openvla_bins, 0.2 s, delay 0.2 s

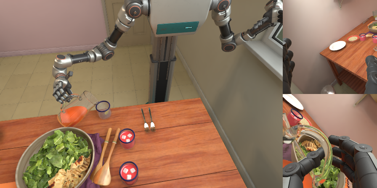R -392 25 855, 42 69 -58, -55 -32 -77, 7, tips 0 -15 144, 23 6 146, 0 10 146, -23 7 146. L 682 -363 862, -48 69 -54, -79 -6 62, 126, tips 0 76 145, 23 -74 147, 0 -74 147, -23 -74 147. Base. Camera 890, -1 -68 -73

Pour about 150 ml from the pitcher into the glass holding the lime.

128 127 128 128 128 128 0 128 128 128 128 128 128 128 128 128 128 128 128 128 128 128 128 128 128 255 128 128 128 128 128 128 128 128 128 128 128 128 128 128 128
